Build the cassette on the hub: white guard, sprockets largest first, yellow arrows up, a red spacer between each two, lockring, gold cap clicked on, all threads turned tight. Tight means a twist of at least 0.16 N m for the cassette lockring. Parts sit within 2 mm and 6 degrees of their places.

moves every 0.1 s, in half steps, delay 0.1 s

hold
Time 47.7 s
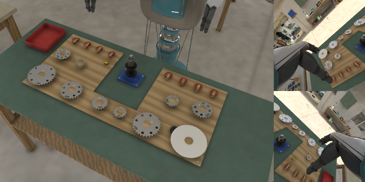C552 R460655493500600500456500410096t515488623i524605624m506606625e433637571 L571645449500600500544500590096t515512623i523394624m506394625e644633484

hold
Li501500500
Li502500500m501500500
Li502500500m502500500
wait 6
Ri501500500
Ri502500500m501500500
Rm502500500
Rm502500500
hold
Ri501500500
hold
Ri500498501 Li501502501
R499502496500498500500t500505501i500491501m500494500 L492502500t500495501i501509501m500506500
R494508487500496498500t500511501i500486501m500488500 L482506501500498502500t500489501i500514501m500512500
R490516469499492496500t500512501i500488500m500488500 L459516502502494502500t500488501i500512500m500512500
R485524450498488491500t500511500i500497500m500489500 L434524504501490504500t500489500i500503500m500511500
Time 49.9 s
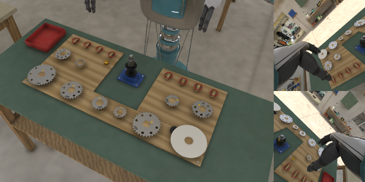C552 R459656490501600500459501409081t515498624i524592626m506596625e434638570 L567647450499600500542500591081t515502624i524408626m506404625e641633482

R480534435496484489500t500505500i500498500m500495500 L414530504501488506500t500495500i500502500m500505500
R476540424496480489500t500501500m500499500 L401534506503488507500t500499500m501500500
R473542419496478489500t500506501i500494500m500498500 L397536507503486507500t500494501i500506500m500502500
R471544417496478487500t500502500i500499500m500499500 L397536505501486506500t500498500i500501500m500502500e414498484
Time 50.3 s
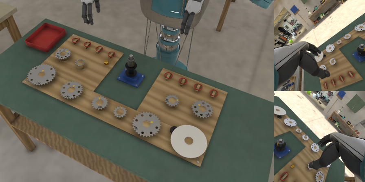C552 R455664475510599499472502404071t515504625i524589626m506591625e437644563 L546654451495600502533500594071t515496625i524411626m506409625e625634477

R474540422494480489500t500504500m500498500 L399536505500486508500t500496500
R479536431494484491500t500498500 L399536507502486509500t500502500
R483528448495488493500t500498500 L397538507502486509500t500502500
R488518465497492495500 L397536507500486508500
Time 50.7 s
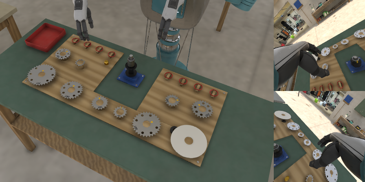C552 R451671461518598499484502401069t515505625i524589626m506589625e442647555 L527660452490599503524500597069t515495625i524411626m506411625e610635475

R494508480498496498500 L399536507501486506500
L399534507501486506500e407506519
R500500498 L401534506500486508500
L409530505500488508500
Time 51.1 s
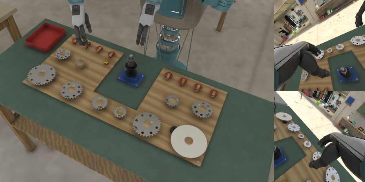C552 R450673458519598499487501401070t515504625i524589626m506589625e445647551 L502669453484599503512499599070t515496625i524411626m506411625e585637479

L430524503501490506500
L455516502499494504500
L478508500
L492502500
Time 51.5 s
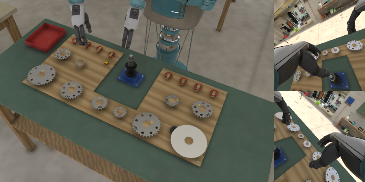C552 R449673458519598498487501401070t515504625i524589626m506589625e445647551 L491673454482598502507499600070t515496625i524411626m506411625e575639483

hold
hold
hold
R500506500 L500506498e498514498
R500522500e501536492 L498522498e493548495
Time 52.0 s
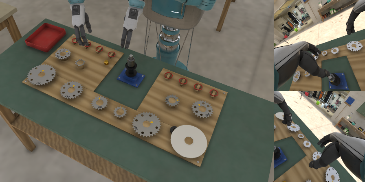C552 R450673458519598498487501401070t515504625i524589626m506589625e445648551 L491673454481598502507499600070t515496625i524411626m506411625e574640483

R498540498e502562488 L498540498502500500500e487580493
R499550496502498500500e501570486 L498550498e487590493
R500548498e496568487 L500548498e487584493
R502542500e496566489 L500544500e487576493
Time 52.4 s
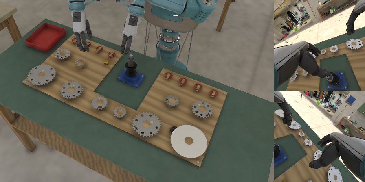C552 R449682457519598499487502401070t515504625i524589626m506589625e445658549 L490682453481598503507498600070t515496625i524411626m506411625e572654482

R500536500e496560491 L500538502e487568495
R500536500e496558491 L500538502e485566495
R500536500e494560491 L500536500e484568497
R502536502e496562489 L500534500e480574498
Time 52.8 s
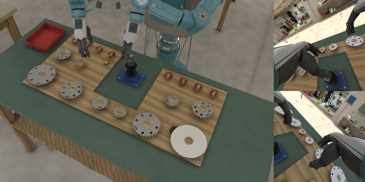C552 R449690457519598499487501401070t515504625i524589626m506589625e444672547 L490690453481598503507498600070t515496625i524411626m506411625e569669481

R502524502e497556485 L500524502e475568501
R502506502498500500500e502534488 L502510502e478546508
Re503512494 L502498502498500500500e488520508
hold
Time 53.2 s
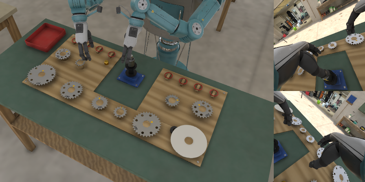C552 R450693458519598498487500401070t515504625i524589626m506589625e444683545 L491693454481598503507499600070t515496625i524411626m506411625e565683481

hold
hold
hold
B504505504
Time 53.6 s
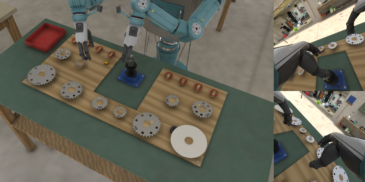C552 R450694458519598498487501401070t515504625i524589626m506589625e444683545 L491694454481598502507499600070t515496625i524411626m506411625e565684481

B510514511
B517524518
B523533524
B528540530
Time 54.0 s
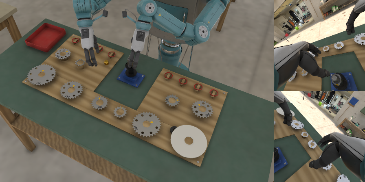C552 R462694442519598499492501400070t515504625i524589626m506589625e452683528 L503694440481598501502499600070t515496625i524411626m506411625e576684471

B532546534
B534550537
B535552538
B534551538
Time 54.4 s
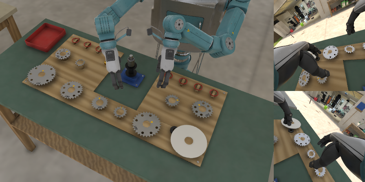C552 R494694408519598502504501400070t515504625i524589626m506589625e474683493 L535694411481598499491499600070t515496625i524411626m506411625e604684451

B533549537
B531545534
B527539529
B522531524
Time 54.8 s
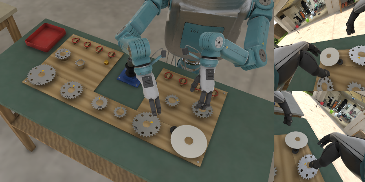C552 R523694383519598504513501401070t515504625i524589626m506589625e493683469 L564694390481598497481499598070t515496625i524411626m506411625e625684438

B516523518
B509513510
hold
hold
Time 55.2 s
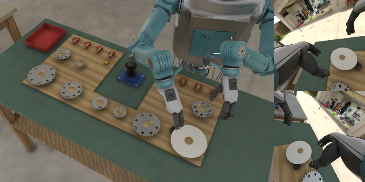C552 R538694372518598504518501402070t515504625i524589626m506589625e506683454 L578694381481598497477499597070t515496625i524411626m506411625e641684430

hold
hold
hold
hold
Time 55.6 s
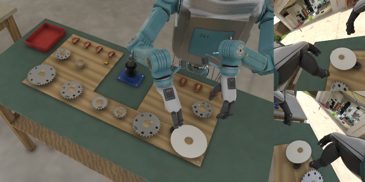C552 R537694373519598504518501402070t515504625i524589626m506589625e506683454 L578694381481598496477499597070t515496625i524411626m506411625e640684430

hold
R498498500
R494492501497498504500
R483480503494498509500e483480505
R470466507493496515500e471464511
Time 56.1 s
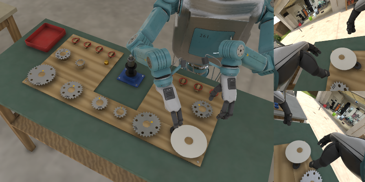C552 R536692373516599502519499402070t515504625i524589626m506589625e504681454 L578694381481598496477499597070t515496625i524411626m506411625e640684430

R457456510490494520500e464454516
R446450516489494524500e459446521
R435446522491494527500e451436533
R423446530493494527500e447434543
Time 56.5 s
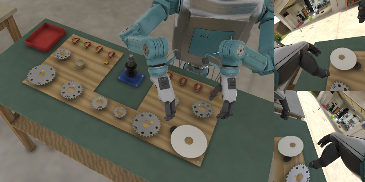C552 R524682376498600495523496403070t515504625i524589626m506589625e495670459 L578694381481598496477499597070t515496625i524411626m506411625e640684430

R411450540495496526500e445436553
R401454550497500524500e442436568
R393462561500502520500e442442581
R389476570503504517500e445450587
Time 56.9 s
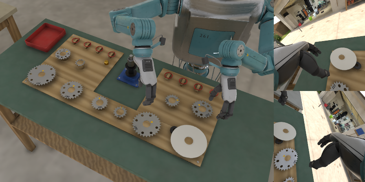C552 R505673384482598493525497403070t515504625i524589626m506589625e486660469 L578694381481598496477499597070t515496625i524411626m506411625e640684430

R389488579504504509500e450462592 Le500500502
R396500586506504501500e455476595
R406514588507506495500e462490594
R421528585506506491500e468500592
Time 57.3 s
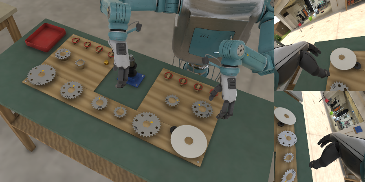C552 R480672404477597497522502402070t515504625i524589626m506589625e473651494 L578694382481598496477499597070t515496625i524411626m506411625e640684430

R436536579507504485500e474514583
R452540572505502483500e480522574
R468542561503502482500e484526560
R480540549501500482500e490526553
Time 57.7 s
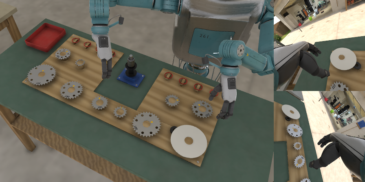C552 R469680420489599500520502402070t515504625i524589626m506589625e468656510 L578694382481598496477499597070t515496625i524411626m506411625e640684430

R489536537501500482500e493526539
R495528528501500486500e497520528
R499518516500500492500
R501506506
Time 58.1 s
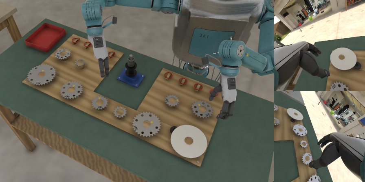C552 R468686426499600499520500402070t515504625i524589626m506589625e467660517 L578694381481598496477499597070t515496625i524411626m506411625e640684430

R500504502
hold
hold
hold
R512506488502500498500 L500504498
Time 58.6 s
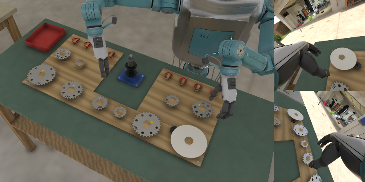C552 R468687426500600499520500402070t515504625i524589626m506589625e467660517 L578694381481598496477499597070t515496625i524411626m506411625e640684430

R527514475503500496500 L501508496e507496497
R550526451501500496500 L500516492e511494496
R570536432501500494500 L500522490e513498496
R580544420501500492500e513478431 L500532488e513502496
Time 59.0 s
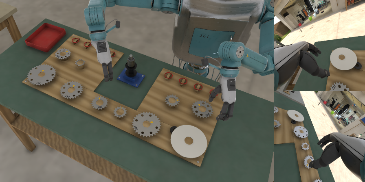C552 R474690421501600501520500402070t515504625i524589626m506589625e468657513 L578695381481598496477499597070t515496625i524411626m506411625e641683430

R585546416500500492500 L501540484e515502497
R588548415500500492500 L499546482500498500500e510510500
R588546415501502494500 L500550478
R588548413501502494500 L499556475
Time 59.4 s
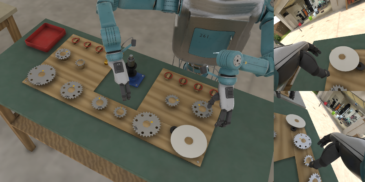C552 R495700401507600503520501402070t515504625i524589626m506589625e474652491 L578705377481598496476499597070t515496625i524411626m506411625e644685430

R588548413500500492500 L498554477
R588548415500500492500 L500554480
R588546415500502492500e564510408 L500552480
R590546413499502494500 L499550482500498500500
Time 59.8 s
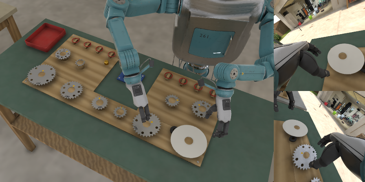C552 R514711383513599504520502402070t515504625i524589626m506589625e486653471 L577717372481598496476499597070t515496625i524411626m506411625e643690431

R588546413499502494500 L499544485
R583548418499500494500 L500536492
R573550426499500494500 L501528496
R550546451 L500518498
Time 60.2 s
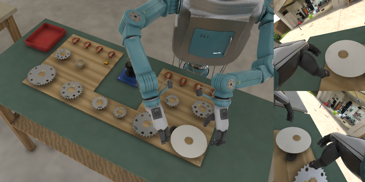C552 R530720368517598505519502402070t515504625i524589626m506589625e499660458 L577725369482598497475499597070t515496625i524411626m506411625e642693432

R525538476498502498500 L500512500
R506522491
hold
hold
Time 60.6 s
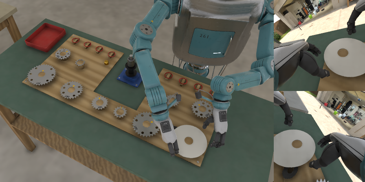C552 R537727361519598505519501402070t515504625i524589626m506589625e508668451 L577728369482598496475499597070t515496625i524411626m506411625e642694432

hold
hold
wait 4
R500504500 L498506500
R500510500 L498512500
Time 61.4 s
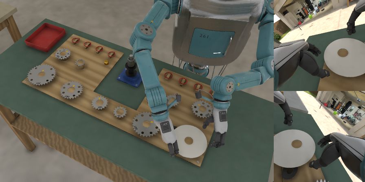C552 R537728361519598505519501402070t515504625i524589626m506589625e508668451 L577728369481598496475499597070t515496625i524411626m506411625e642694432

R500516500 L500516500
R498520498 L500518500
R498522498 L500522500
R498522500 L500522500
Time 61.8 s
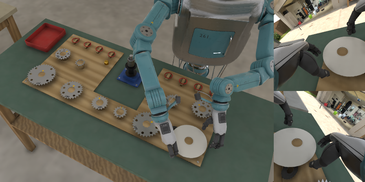C552 R537731361519598505519501402070t515504625i524589626m506589625e509670451 L577731369481598496475499597070t515496625i524411626m506411625e642695433

R500516500 L500518500
R500512500 L498512500e502498500
R502508500 L496508499e503492496
R504502501 L496502497e501490496
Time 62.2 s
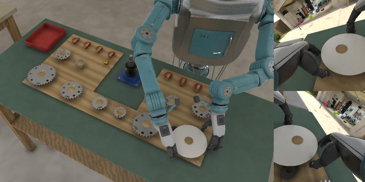C552 R537734360519598505519501402070t515504625i524589626m506589625e509672451 L577735369481598496475499597070t515496625i524411626m506411625e642697433

R506500501 L494500499e496490497
R508498501 L492498499e494488499
R510500502 L490498498e494488499
R510500502e504488499 L490500498e494488497
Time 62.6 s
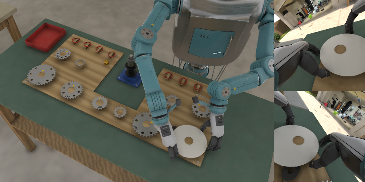C552 R538734361519598505519501402070t515504625i524589626m506589625e510672451 L576735369481598496475499597070t515496625i524411626m506411625e642694433

R508500501e502490498 L492500499e496488497
R506498501 L494498499e498488500
R504492503 L496490499e500486498
R504484501 L498484500t501498500i500501500m500502500e503482494
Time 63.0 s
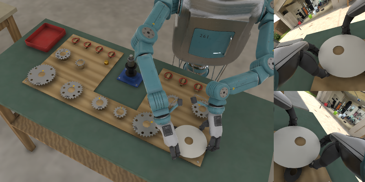C552 R540734361519598504519501402070t515504625i523590626m506589625e510670451 L574735368482598496475499597070t514496625i524411626m506411625e640691432

R502474500t501502500m500498500 L500472500t501493500i500503500m500504500e506476491
R502468500t501506500i500497500m500496500 L498466500t501492500e505470493
R502468500t501507500 L498468500t502494500i500503500m500503500e503470494
R502476500t501505500i501496500m500497500 L498478502t502496500i500504500m500502500e503476496
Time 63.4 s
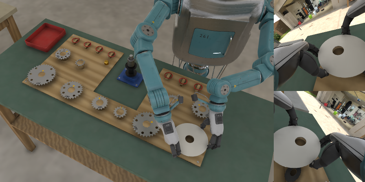C552 R540729361519598504518501402066t514507625i523589625m506586625e509666451 L574729368481598496475499597064t513492624i523411625m506414625e641685430

R502488500t501503500 L498488500t502498500i500503500
Rt501501500i501498500 Lt502499500
Rt501500500m500501500 Lt502500500i501502500m500499500
Rt501499500 L498498502i501501500
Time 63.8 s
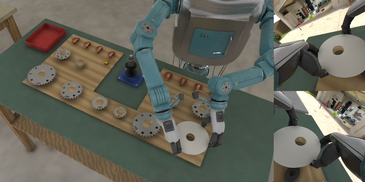C552 R540726361519598504518501402065t514507624i523588625m506585625e509665451 L574727368482598496475499597065t513494624i524412625m506415625e641684430

hold
R504498503t501499500i500499500 L500498502t502499500
R506492509 L504492509
R512482521 L508482520
R523466539m500501500 L519464538
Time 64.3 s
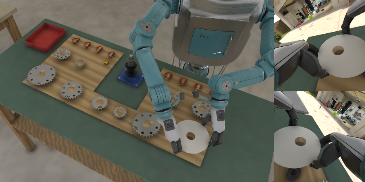C552 R541724363519598504518501402066t514506624i523588625m506585625e507663452 L575725370482598496475499597066t514494624i524412625m506415625e644684429

R534450557 L530448557
R541438571 L537438570500502500500t502499500
R545434576502500498500 L541432575e555478490
R544432578 L542430577e551460489
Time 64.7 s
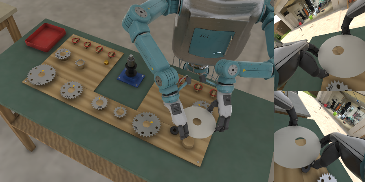C552 R547714375519598504518500402067t514506624i523588625m506586625e501652458 L582715382481598496476500597066t514495624i524412625m506415625e653683427

R544432578e480442541 L542430577502500498500e546446493
R543436573 L541434573e544432496
R538442566 L537442564502502498500e541422500
R529458548502502498500 L526458548e526432503
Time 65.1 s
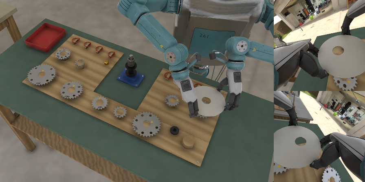C552 R556700391519598504518501402067t514506624i523588625m506586625e497639467 L590700398481598496476500597066t514495624i524412625m506415625e664672426

R519474528 L515474529e515450505
R510488512 L506486513502500498500
R503496505
hold
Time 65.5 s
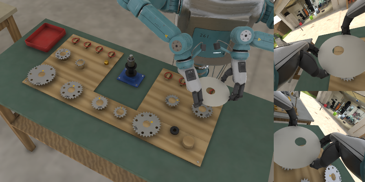C552 R559696396520598505517502401067t514506624i523588625m506586625e496634471 L594696403482598497476499597066t514495624i524412625m506415625e668662427

hold
R502498498 L500498500 B499499500
B497495500
B494488500
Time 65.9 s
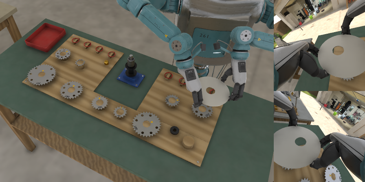C552 R559696397520598505517502401067t514506624i523588625m506586625e496634471 L593696404482598497476498597066t514495624i524412625m506415625e668662427

B489479500
B485471501
B481464501
B478457501
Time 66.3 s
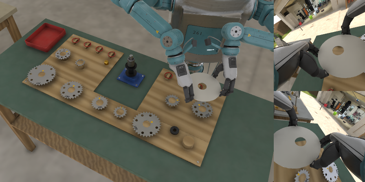C552 R550696404520598505517502402067t514506624i523588625m506586625e489634476 L584696410482598497476498597066t514495624i524412625m506415625e661662433

B475451501
B472447501
B470444501
B470443501
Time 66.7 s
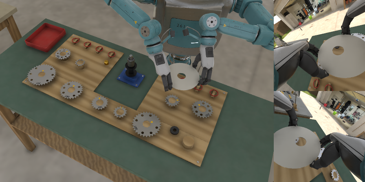C552 R527696420520598505518502402067t514506624i523588625m506586625e463634494 L561696427482598497476499597066t514495624i524412625m506415625e636662451

L498500500 B470442501
B470442501
B470443502
B472446502
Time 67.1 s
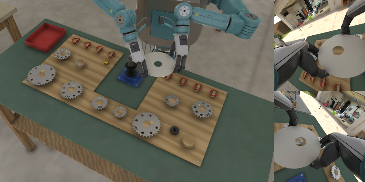C552 R506696435520598505518502402067t514506624i523588625m506586625e445634507 L540696442482598497476499597066t514495624i524412625m506415625e618662464

B474451501
B477456500
B480462501
B484469501
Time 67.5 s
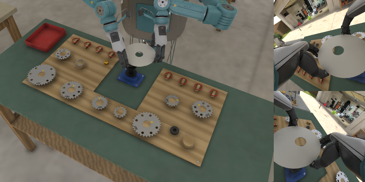C552 R485695451520598505518502402067t514506624i523588625m506586625e421634524 L519696458482598497475499597066t514495624i524412625m506415625e594662482

B488477500
B492485500
hold
hold
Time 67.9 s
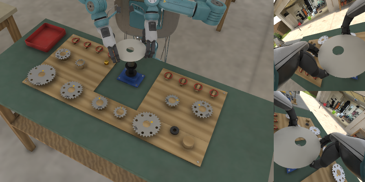C552 R478695456520598505518502402067t514506624i523588625m506586625e415634528 L512696463482598497475499597066t514495624i524412625m506415625e587662487

hold
hold
hold
hold
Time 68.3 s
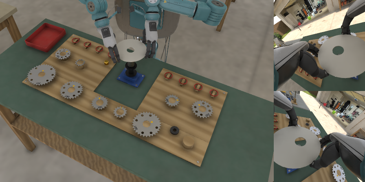C552 R479696455520598505518502402067t514506624i523588625m506586625e415634528 L513696462482598497475499597066t514495624i524412625m506415625e587662487

hold
R502512502 L502514500e506494501
R503528505500502500500 L504528503500502500500e512492502
R504546503 L502544500e512508500
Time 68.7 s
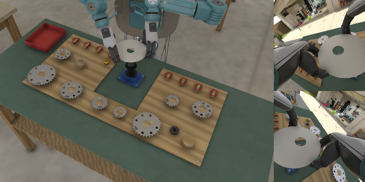C552 R479698456520598505518502402067t514506624i523588625m506586625e415634528 L513699463482598497476499597066t514495624i524412625m506415625e589661487

R502554500t501500500e493532484 L500552500e504522499
R500548498e491538484 L500548500
R500534500 L500534500
R502516500 L500516500
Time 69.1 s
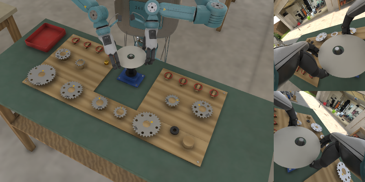C552 R479708456520598505517502402067t514505624i523588625m506586625e414640525 L513708463482598497476498597066t514495624i524412625m506415625e589665487

R502504500
hold
hold
R500502498 L500504498
R500506498 L500506498
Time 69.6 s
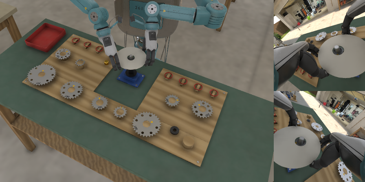C552 R479709456520598505517502402067t514505624i523588625m506586625e414640525 L514709463482598497476499597066t514495624i524412625m506415625e589666487

R500506498 L500506498
R500506498 L498504498
L498504500
R502504500
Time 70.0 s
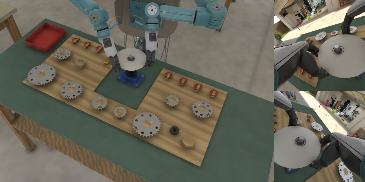C552 R479710455520598505517502402067t514505624i523588625m506586625e414641525 L514710462482598497476499597066t514495624i524412625m506415625e589666487

L500502500
hold
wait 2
R500506500 L498506500
R500514500 L500512500
